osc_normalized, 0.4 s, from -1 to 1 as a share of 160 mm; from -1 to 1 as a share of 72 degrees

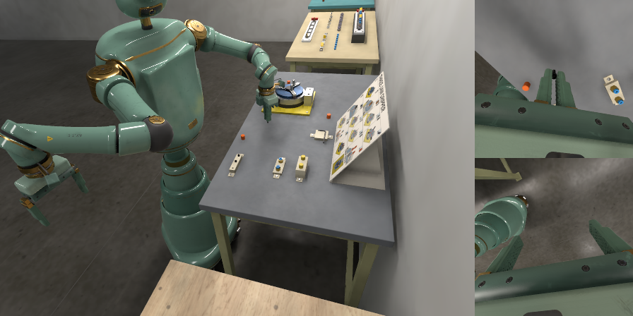R 162 -580 274, 0 0 -100, 0 -100 0, 110. L 388 219 112, 0 0 -100, 80 -60 0, 8. Base. Camera 849 -803 805, -42 66 -63, 88 46 -10

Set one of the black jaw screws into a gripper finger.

[-0.001, 0.002, 0.001, 0.000, 0.000, 0.000, -1.00, -0.001, 0.002, 0.000, 0.000, 0.000, 0.000, 1.00, -0.142, 0.412, 0.017]
